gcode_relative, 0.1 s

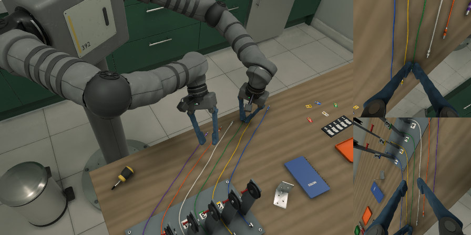R 559 -3 103, 49 -29 -82, -87 -23 -44, 30. L 610 234 12, 0 0 -100, -100 1 0, 3. Camera 735 -478 827, -34 53 -78, 83 55 1

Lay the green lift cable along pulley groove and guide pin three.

T2 G91 G1 X-2.6 Y6.6 Z0.5 A0.0 B0.0 C2.6 S2.0
